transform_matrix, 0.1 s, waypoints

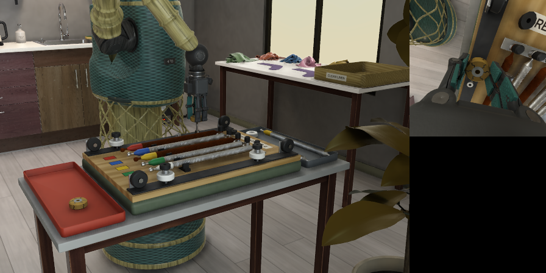R 561 -125 133, -1 -1 -100, 99 -11 -1, 46. Base. Camera 1875 -1136 556, -75 60 -29, 62 78 -1
matrix: 0.109 0.994 -0.006 0.561 0.994 -0.109 -0.006 -0.125 -0.006 -0.006 -1.000 0.133; gripper: 0.046
base: 0.000 0.000 0.000

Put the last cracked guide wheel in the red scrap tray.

matrix: 0.115 0.993 0.000 0.563 0.993 -0.115 -0.005 -0.141 -0.005 0.001 -1.000 0.171; gripper: 0.037
base: 0.000 0.000 0.001
